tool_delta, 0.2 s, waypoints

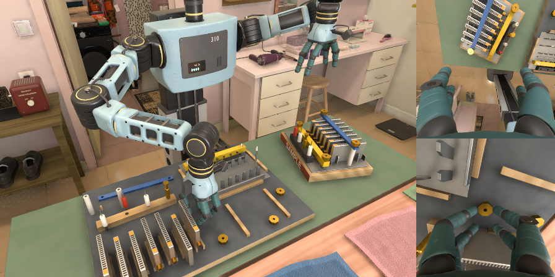R -39 566 497, -6 100 -6, 68 0 -73, 25, tips 19 -21 131, 19 21 131, -19 21 131, -19 -21 131. L 342 315 875, 0 100 0, -85 0 -53, 112, tips 19 66 131, 19 -66 131, -19 -66 131, -19 66 131. Base. Camera 607, -2 56 83, 100 3 0

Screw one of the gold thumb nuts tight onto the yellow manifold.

R500500502500500500492t500504500i500497500m500494500r500505500 L500500500500500500500
